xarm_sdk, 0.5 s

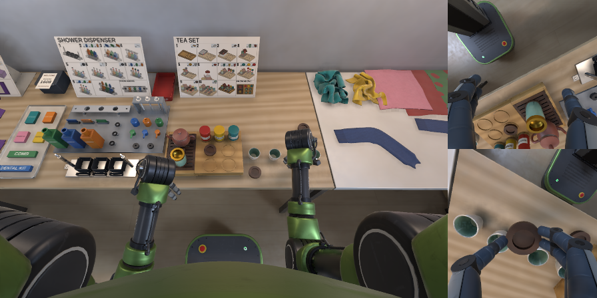R 471 -306 892, 0 -1 -100, -52 85 -1, 48, tips 0 -32 145, 12 32 146, -12 33 146. L 341 231 967, 0 1 -100, 57 82 0, 126, tips 0 75 145, 12 -74 146, -12 -74 146. Base. Head 0 62. Camera 96 0 1694, 47 0 -88, 0 -100 0
right.set_servo_cartesian([470.9, -306.5, 892.3, -179.6, -0.2, -148.3])
right.set_gripper_position(321)
right.move_thumb(0.0, -31.8, 144.5)
right.move_index(11.5, 32.3, 146.3)
right.move_middle(-11.5, 33.4, 146.3)
left.set_servo_cartesian([340.8, 231.2, 966.7, 179.8, -0.2, 145.4])
left.set_gripper_position(850)
left.move_thumb(0.0, 75.3, 145.3)
left.move_index(11.5, -74.2, 146.4)
left.move_middle(-11.5, -74.2, 146.4)
base.move(0.0, 0.0, 0.0)
head.move(-0.1, 62.0)

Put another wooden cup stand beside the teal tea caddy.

right.set_servo_cartesian([505.0, -170.4, 892.2, -180.1, 0.0, -145.4])
right.set_gripper_position(220)
right.move_thumb(0.0, -8.8, 137.4)
right.move_index(11.5, 12.7, 141.5)
right.move_middle(-11.5, 12.5, 141.4)
left.set_servo_cartesian([340.7, 231.2, 966.7, 179.9, -0.2, 145.4])
left.move_thumb(0.0, 76.1, 145.1)
left.move_index(11.5, -74.2, 146.5)
left.move_middle(-11.5, -74.2, 146.5)
base.move(-0.2, -0.1, 0.0)
head.move(-0.1, 61.9)
